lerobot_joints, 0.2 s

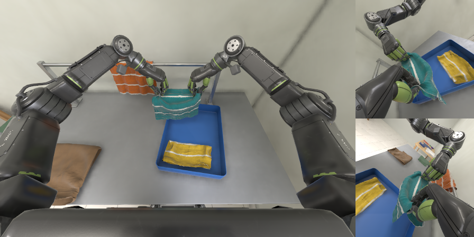R joints 77 30 -63 72 104 -81 -51, 542 -89 276, -2 5 -100, -1 100 5, 0, tips 17 44 122, 21 59 126, 5 58 126, -13 51 121, -27 53 110. L joints 81 30 -69 72 108 -77 -52, 545 88 276, -1 -5 -100, 0 100 -5, 0, tips 16 -44 121, 20 -59 126, 4 -57 125, -13 -52 122, -28 -54 110. Torso joints 471. Base. Head 0 52. Camera 100 1 652, 61 0 -79, 0 -100 0
{"right_j1.pos": 77.0, "right_j2.pos": 29.6, "right_j3.pos": -62.6, "right_j4.pos": 72.1, "right_j5.pos": 104.0, "right_j6.pos": -81.2, "right_j7.pos": -50.8, "right_grip.pos": 0, "right_thumb_x.pos": 17.1, "right_thumb_y.pos": 44.4, "right_thumb_z.pos": 121.8, "right_index_x.pos": 21.0, "right_index_y.pos": 58.8, "right_index_z.pos": 126.0, "right_middle_x.pos": 4.6, "right_middle_y.pos": 57.5, "right_middle_z.pos": 126.0, "right_ring_x.pos": -12.6, "right_ring_y.pos": 50.9, "right_ring_z.pos": 121.5, "right_little_x.pos": -27.5, "right_little_y.pos": 52.6, "right_little_z.pos": 109.5, "left_j1.pos": 80.7, "left_j2.pos": 30.4, "left_j3.pos": -69.4, "left_j4.pos": 71.7, "left_j5.pos": 108.2, "left_j6.pos": -77.4, "left_j7.pos": -51.6, "left_grip.pos": 0, "left_thumb_x.pos": 16.0, "left_thumb_y.pos": -44.3, "left_thumb_z.pos": 121.4, "left_index_x.pos": 19.5, "left_index_y.pos": -58.6, "left_index_z.pos": 125.6, "left_middle_x.pos": 4.0, "left_middle_y.pos": -57.1, "left_middle_z.pos": 124.6, "left_ring_x.pos": -12.6, "left_ring_y.pos": -51.8, "left_ring_z.pos": 122.1, "left_little_x.pos": -27.9, "left_little_y.pos": -54.0, "left_little_z.pos": 109.6, "t1.pos": 470.7, "forward.pos": 0.0, "left.pos": 0.0, "turn_left.pos": 0.0, "pan.pos": 0.0, "tilt.pos": 52.1}

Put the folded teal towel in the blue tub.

{"right_j1.pos": 76.4, "right_j2.pos": 31.7, "right_j3.pos": -61.9, "right_j4.pos": 72.6, "right_j5.pos": 104.2, "right_j6.pos": -81.8, "right_j7.pos": -51.3, "right_grip.pos": 0, "right_thumb_x.pos": 17.9, "right_thumb_y.pos": 64.0, "right_thumb_z.pos": 112.5, "right_index_x.pos": 20.0, "right_index_y.pos": 41.8, "right_index_z.pos": 119.5, "right_middle_x.pos": 4.9, "right_middle_y.pos": 48.1, "right_middle_z.pos": 121.6, "right_ring_x.pos": -12.6, "right_ring_y.pos": 51.2, "right_ring_z.pos": 121.5, "right_little_x.pos": -27.4, "right_little_y.pos": 52.5, "right_little_z.pos": 109.5, "left_j1.pos": 81.0, "left_j2.pos": 27.4, "left_j3.pos": -69.5, "left_j4.pos": 69.5, "left_j5.pos": 107.6, "left_j6.pos": -77.3, "left_j7.pos": -51.6, "left_grip.pos": 0, "left_thumb_x.pos": 18.2, "left_thumb_y.pos": -63.2, "left_thumb_z.pos": 112.3, "left_index_x.pos": 19.6, "left_index_y.pos": -42.6, "left_index_z.pos": 119.4, "left_middle_x.pos": 4.7, "left_middle_y.pos": -50.6, "left_middle_z.pos": 121.6, "left_ring_x.pos": -12.6, "left_ring_y.pos": -52.5, "left_ring_z.pos": 122.0, "left_little_x.pos": -27.8, "left_little_y.pos": -54.9, "left_little_z.pos": 109.6, "t1.pos": 470.7, "forward.pos": 0.0, "left.pos": 0.1, "turn_left.pos": 0.0, "pan.pos": 0.0, "tilt.pos": 52.1}
